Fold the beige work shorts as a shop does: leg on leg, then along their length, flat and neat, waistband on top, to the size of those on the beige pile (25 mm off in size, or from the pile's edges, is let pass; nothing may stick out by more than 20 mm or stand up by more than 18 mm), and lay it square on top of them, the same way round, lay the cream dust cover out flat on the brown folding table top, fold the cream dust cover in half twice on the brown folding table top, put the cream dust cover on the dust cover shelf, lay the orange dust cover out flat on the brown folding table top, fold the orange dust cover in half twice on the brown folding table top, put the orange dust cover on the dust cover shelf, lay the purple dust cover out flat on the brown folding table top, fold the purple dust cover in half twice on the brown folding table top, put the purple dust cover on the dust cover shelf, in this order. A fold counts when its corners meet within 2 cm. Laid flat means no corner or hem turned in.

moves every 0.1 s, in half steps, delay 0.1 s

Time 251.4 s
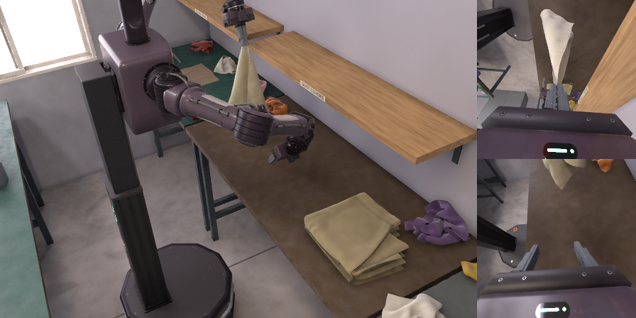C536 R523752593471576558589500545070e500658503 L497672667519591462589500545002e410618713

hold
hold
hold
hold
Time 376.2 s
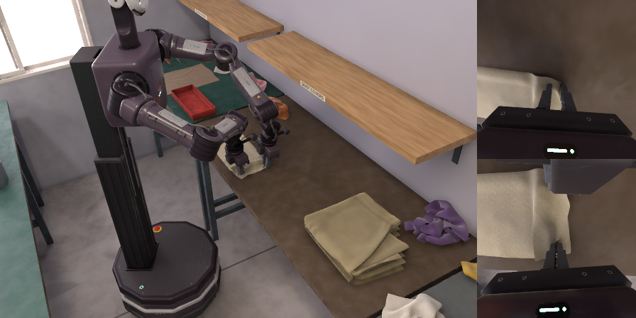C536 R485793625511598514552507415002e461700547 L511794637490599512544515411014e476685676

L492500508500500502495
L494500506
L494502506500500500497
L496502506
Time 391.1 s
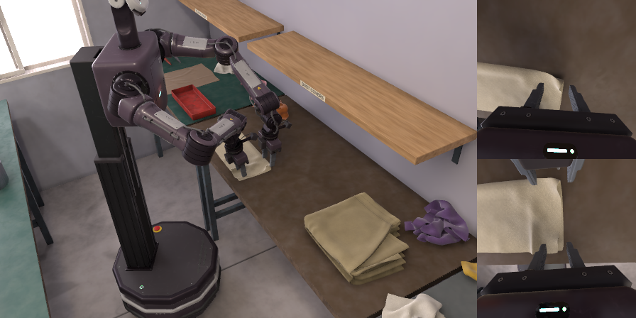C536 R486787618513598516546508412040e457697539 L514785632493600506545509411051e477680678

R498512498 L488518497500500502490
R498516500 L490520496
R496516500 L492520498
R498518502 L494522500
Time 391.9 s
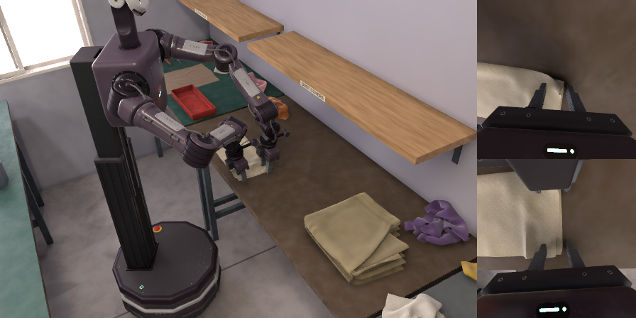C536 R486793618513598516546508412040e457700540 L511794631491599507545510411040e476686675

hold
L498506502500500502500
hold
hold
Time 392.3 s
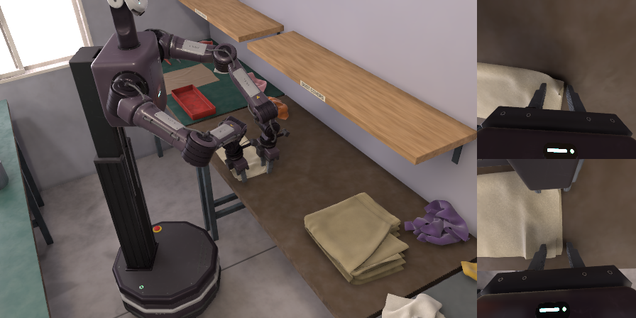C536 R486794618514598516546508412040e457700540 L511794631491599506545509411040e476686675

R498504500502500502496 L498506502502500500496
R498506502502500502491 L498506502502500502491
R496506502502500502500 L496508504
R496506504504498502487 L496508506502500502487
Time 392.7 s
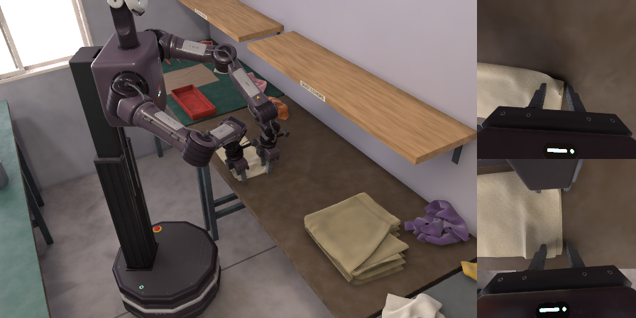C536 R486794618514598516546508412039e457699540 L511794631491599506545510411040e475686674

R491506512506498504500 L496508508
R491506514506498504494 L494508510502500502483
R489506517 L491508514504500502500
R489506519504500504495 L489506519504500502494
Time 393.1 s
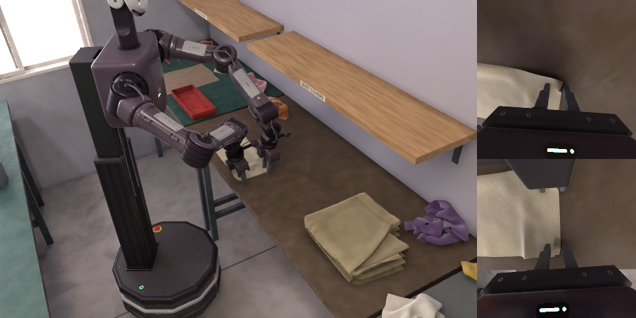C536 R486794617513598518547510412023e457700539 L512794630491599506544510411024e476686674

R489506519506500504500 L487506521
R489506519506498504492 L489508521504500504492
R489506517 L491506518
R491506514504500502496 L491506518504498502497
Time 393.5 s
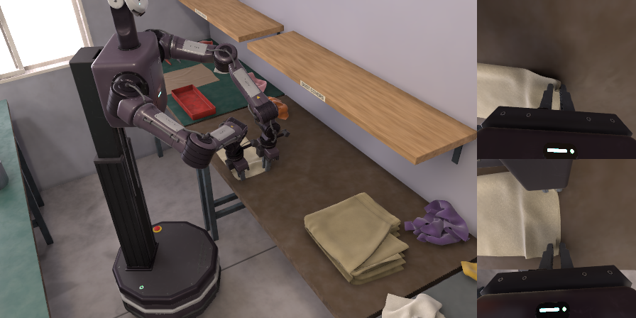C536 R486794619512598518547511412013e457700540 L511794631491599507544510411013e476686675

R491506518 L491506518504498502500
R491506516504498502497 L491506516504500502497
R491506516504498502500 L491506518
R492506510 L491506516
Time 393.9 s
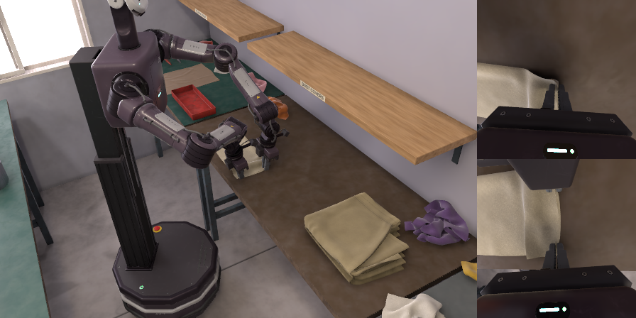C536 R485794621511597520547512413003e457700540 L510794633491599508544511411006e476686676

R492506510 L493506512
L492506510
L494506510
R494506506
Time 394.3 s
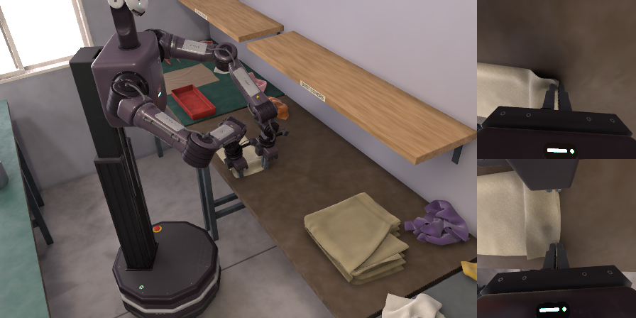C536 R485794621511597520547512413003e457701540 L510794634491599509544512411006e476686677

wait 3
R496504504 L494504506
R498500500 L496502504
R500498494500500500500 L500500498
R502496490500500500495 L502498494
R505494488 L504496490500500500490
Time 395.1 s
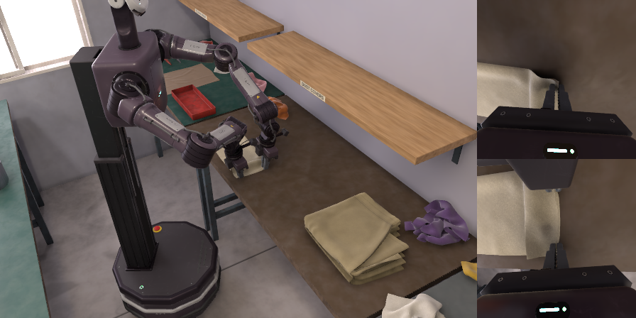C536 R485794621511597520547513413002e456700539 L510794633490599509544513411006e476686675

R505494486 L505494486
R505494486 L505494486
R503492488 L504494490
R504492490 L504492490
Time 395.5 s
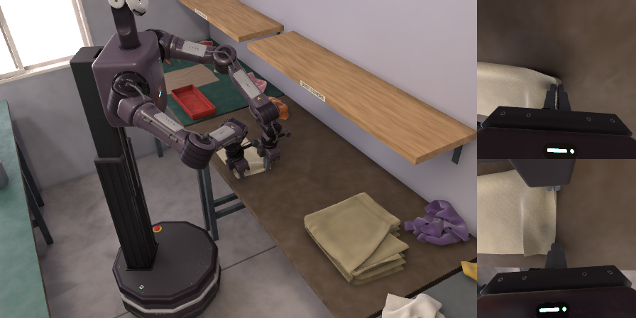C536 R486792617511597520547513413000e455699537 L512793630490599509544513411003e475686671

R504492490 L504492490
R504494494 L502494494
R502496496 L500496498
hold
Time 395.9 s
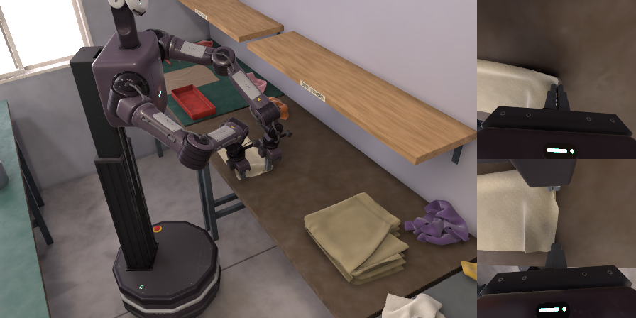C536 R487791615511597520547513413000e455698535 L513792628490599509544513411002e474686668

hold
R498498502
hold
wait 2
R498496504498502498514
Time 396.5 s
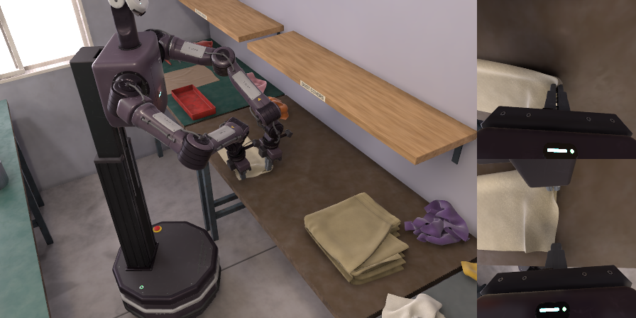C536 R487791615511597520547513413000e455698535 L513792628490599509544513411002e474686668

R498492506494502498517
R496490508492500498500
R496492510492502496527
R494494510492502498500
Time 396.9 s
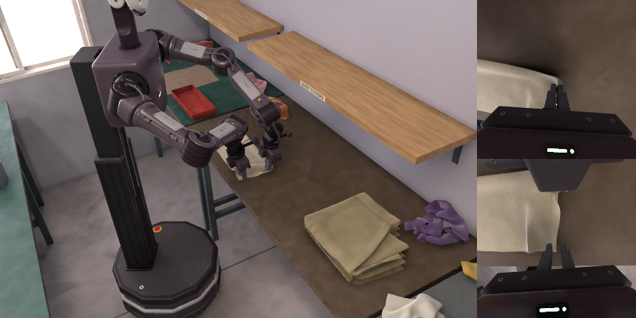C536 R487789616513598515546508412029e457698538 L513792628490599509544513411002e474686668

R495496512494500500511
R495502514
R493506514
R494510510
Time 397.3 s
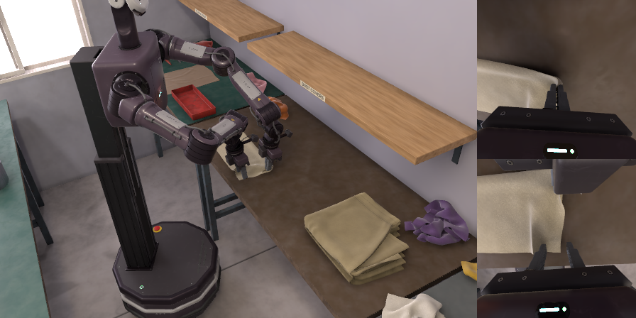C536 R486790619513598513546505411040e459699542 L513792628490599509544513411002e474686668

R496514506
R498518504
R498518502
R498512500
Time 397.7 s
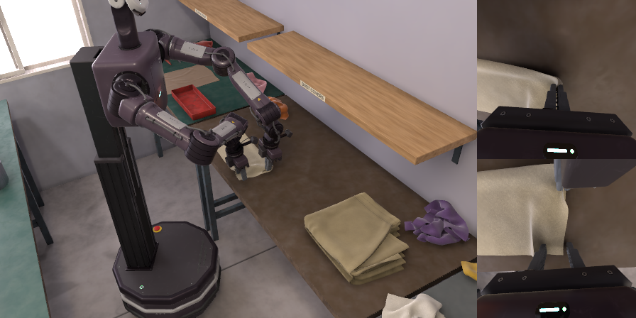C536 R486794620513598513546506411040e459701543 L513792628490599509544513411002e474686668

R498508500e502498504
hold
hold
hold
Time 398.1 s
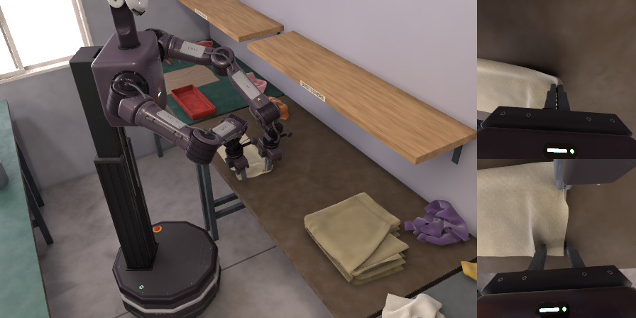C536 R486794620513598512546505411040e459700544 L513792628490599509544513411002e474686668

hold
R498506500500500500496
hold
hold
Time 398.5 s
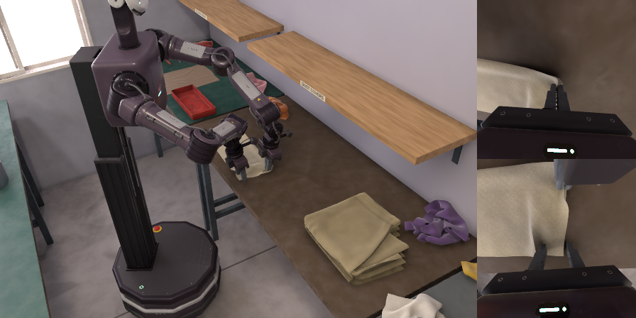C536 R486794620513598512546504411039e459700544 L513792628490599509544513411002e474686668

R498506500502500500506
R496506504502500500504
hold
R494508508502500502504
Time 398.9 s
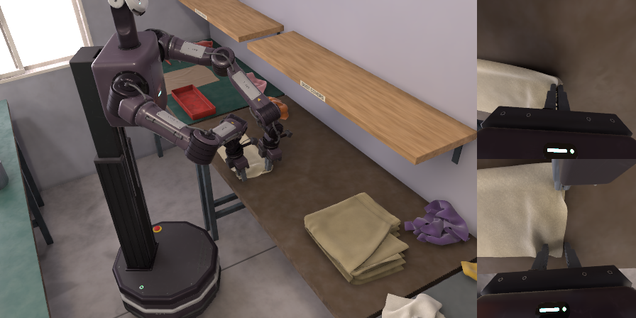C536 R486794619514598512546504411031e459700543 L513792628490599509544513411002e474686668

R492508510
R492508510500500500505
R493508512
R492508510502500502497
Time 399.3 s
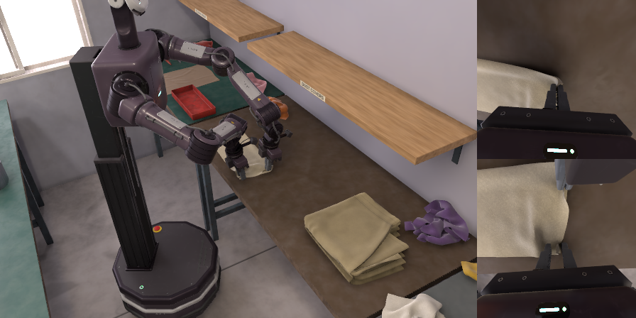C536 R486794620514598512546504411020e459700544 L513792628490599509544513411002e474686668

R492508510
R492508508500500500495
R492508510
R492508508500500500495
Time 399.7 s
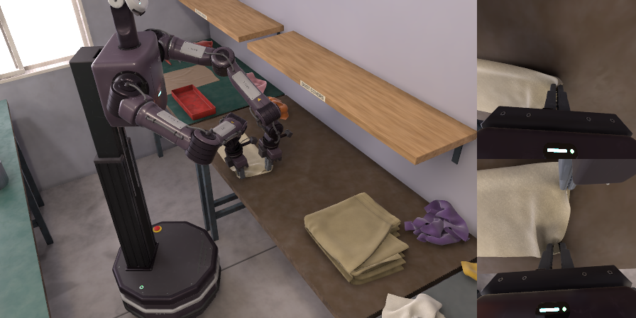C536 R485794621513598512546505411014e459701545 L513792628490599509544513411002e474686668

R492508508
R492508510500500502496
R490508510
R492508508500500500495
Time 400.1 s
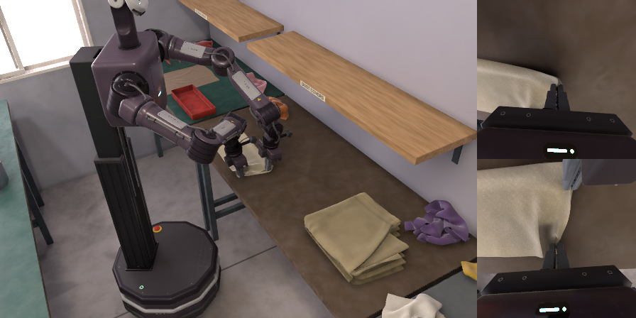C536 R485794622513598512546505411004e460701546 L513792628490599509544513411002e474686668

R492508508
R492508508
hold
R492508506
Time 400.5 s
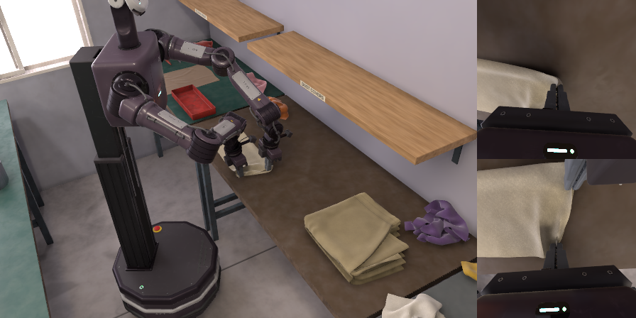C536 R485794623514598512546504411002e460701546 L513792628490599509544513411002e474686668

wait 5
R492504504 L498496504
R494500502 L496492504
R496490500 L496488506
R496482500 L496486510
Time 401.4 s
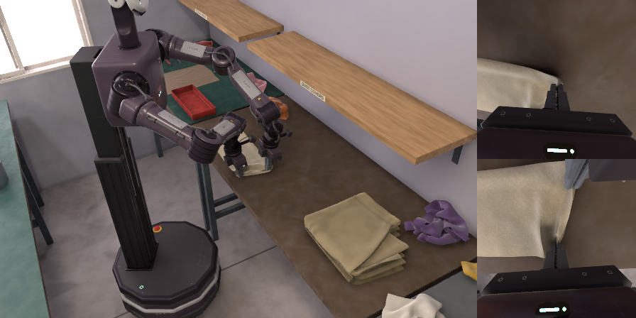C536 R484793623513598512546505411002e460701546 L513790628490599509544513411002e474685669

R498478500498500498500 L495484512496498498500
R498476502494500498500 L493484514492498496500
R498478504492502496500 L491486518488500495500
R496482506492502494500 L491486516486500493500
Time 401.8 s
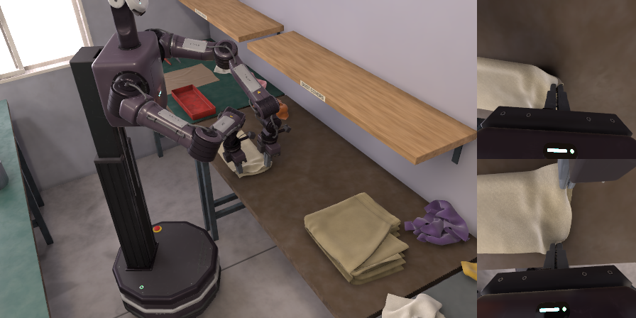C536 R484788623515598509545501411002e461699547 L512787631492600504545507411002e477682680

R496488504492502496500 L492488510488498495500
R498492502494500498500 L494490506492498496500
R498496500498500498500
hold
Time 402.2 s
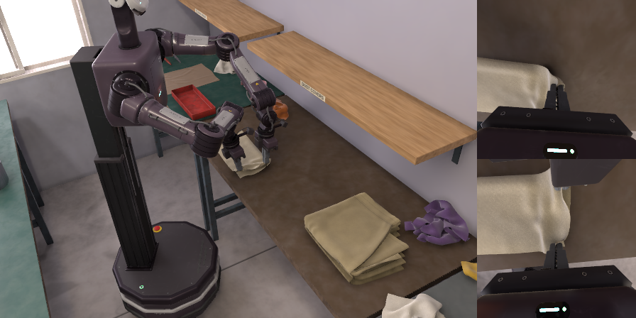C536 R484787624517598505545497411002e463698550 L511785633496600497546500411002e478680689

hold
hold
R498498502
hold
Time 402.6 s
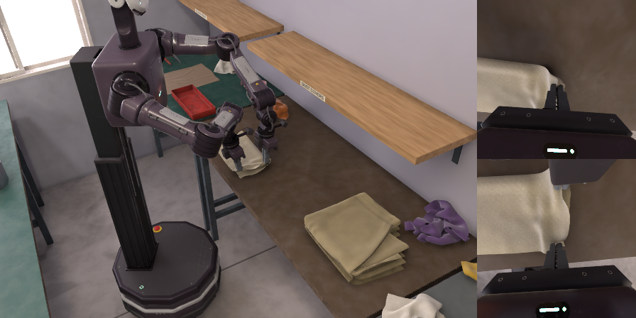C536 R484787624517598505545497411002e463698550 L511785632495600497546500411002e478680688

hold
R498500500504500504500 L498500500
R498502502510498508500 L498502500502500500500
R498504502517498511500 L498504498504502502500
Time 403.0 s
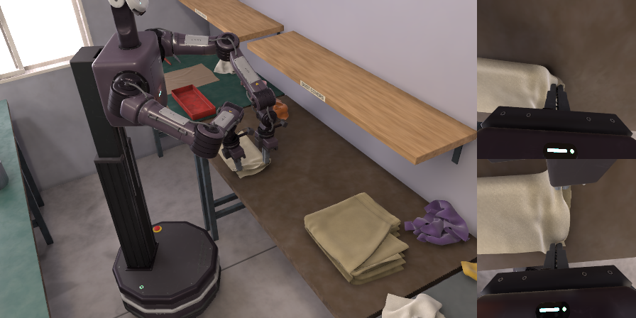C536 R484787624514599509545501411002e462699548 L511786632495600498546500411002e478680688

R498504502521496513500 L500504496504502502500
R498504504523496515500e485500469 L500504496504500502500
R500504504523496517500 L500504496504498502500
R500504504523496515500 L500504498504500502500
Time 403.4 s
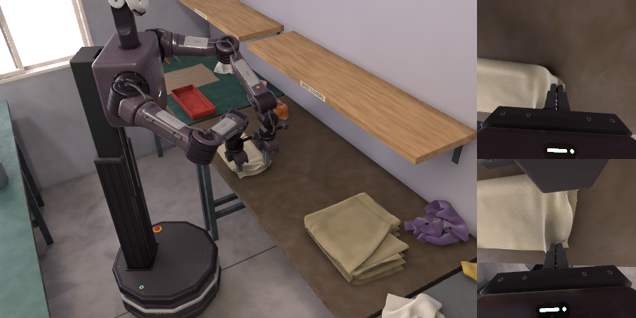C536 R484788624502597525546521414002e458699541 L512787631493600501545504411002e477681683

R498504506525496515500 L500504498504500502500
R498504504525496515500 L498504498504500502500
R498502504523498515500 L498504498504500502500
R498504504523498517500 L500506498504500502500
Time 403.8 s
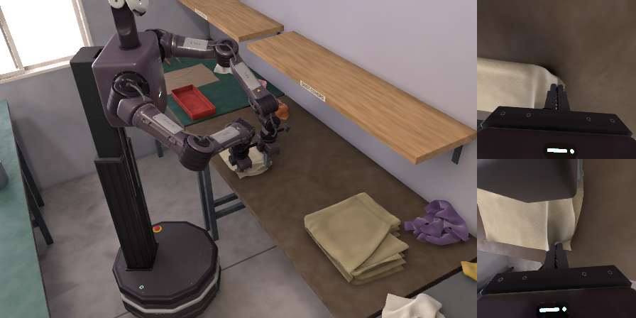C536 R484789625491590542545541421002e454701536 L512788630492600505545508411002e477683678

R498504504523496515500 L500504498
R500502504517496511500 L500502498502500500500
R498502504508498508500 L498500500502500500500
R496502502504500504500 L498500502
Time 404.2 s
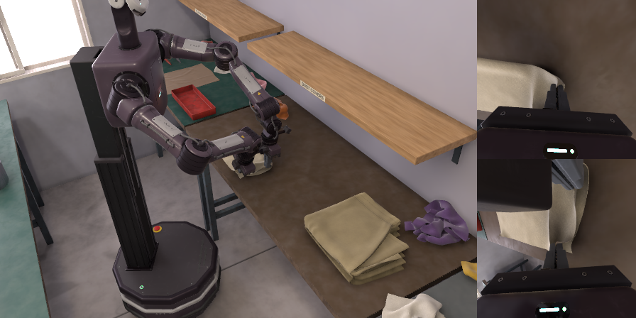C536 R485790626481583553542555428002e453703536 L513789629491599507545510411002e476684675

R496504502
R498508502 L498500502
R498510502 L498502500
R498510500
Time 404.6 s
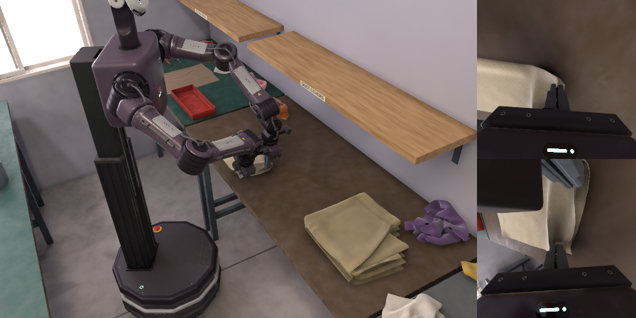C536 R484792626481583553542556428002e453704537 L513790629491599507545510411002e476684674

R498510500
R498508502 L498500502
R498508500
hold
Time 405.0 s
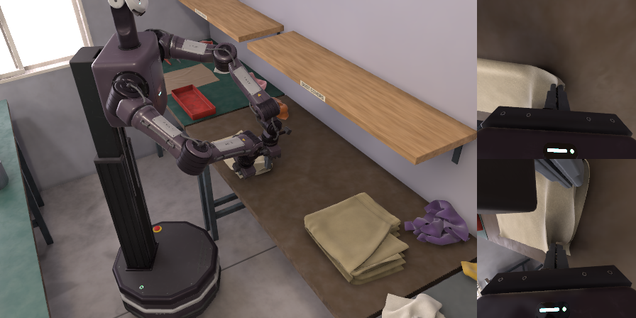C536 R484792626481582553542556429002e453705537 L513790629491599507545510411002e476685673

hold
R500508498
R500508496 L498500500
R500508490 L498500498
R501510486 L500500498
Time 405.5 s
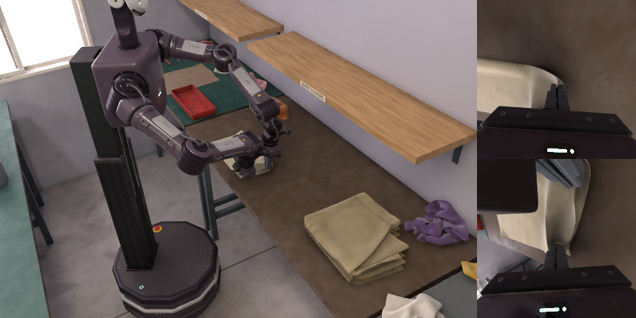C536 R485792626481582554542557429002e453705537 L513790629491599507545510411002e475685673

R501510482
R501510480 L500500498
R501510480 L500500496
R499510480 L500500496
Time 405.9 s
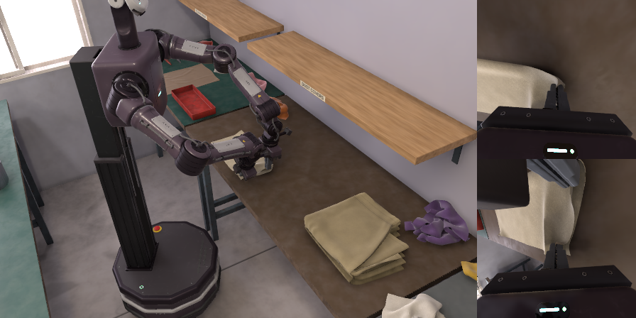C536 R485792623481582554542557429002e452704536 L513791628491599506545510411002e475685672

R499510480
R499510480 L500498500
R499510482 L500498500
R497508486 L498500500
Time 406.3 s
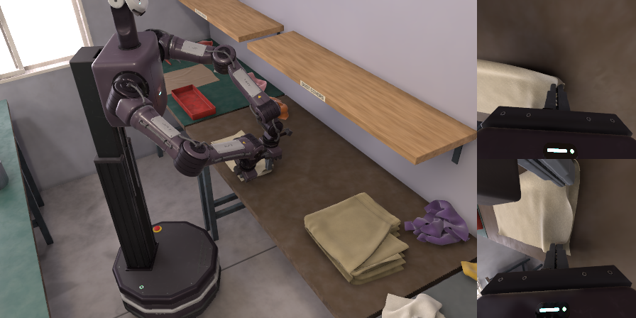C536 R486792621481582554542557429002e451704534 L514791628491599506545510411002e475686671

R498502490 L498500500
R498498494496500500515
R498496498498500500507
hold
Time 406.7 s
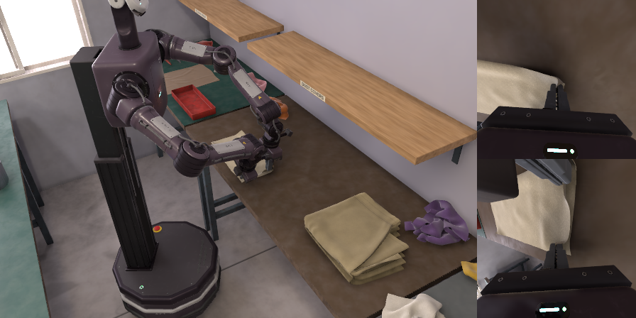C536 R486792619481582553542556428002e451703534 L514791627491599507545510411002e475686670

L496498502500500500500
R498502498
R500498498500500500508
R502494496500500500515 L498498504
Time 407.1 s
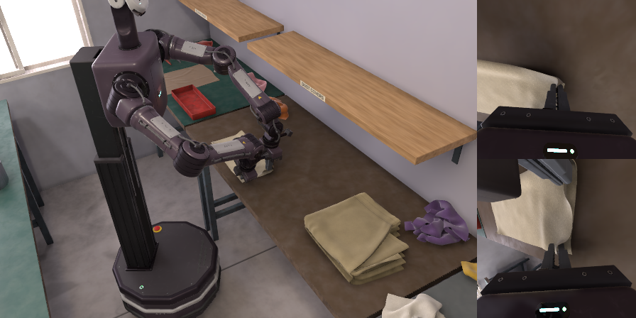C536 R486792619481582553541556428007e451703533 L514791627491599507545510411002e475686670

R502494496
R502494496500500498523
R502492496 L496498502
R502492496
